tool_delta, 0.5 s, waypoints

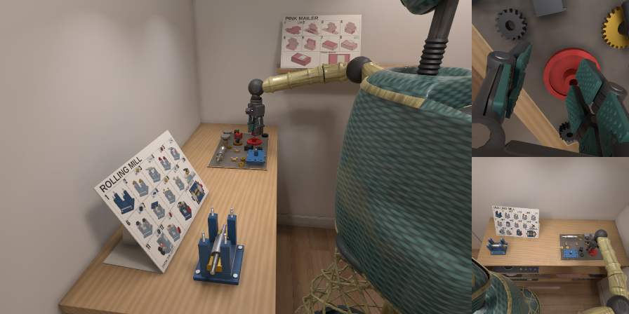R 101 520 1400, 0 100 -1, -57 0 82, 47. Base. Camera 624, -1 44 90, 100 1 0

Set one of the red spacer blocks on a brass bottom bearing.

R392632516499499507500 B500500500
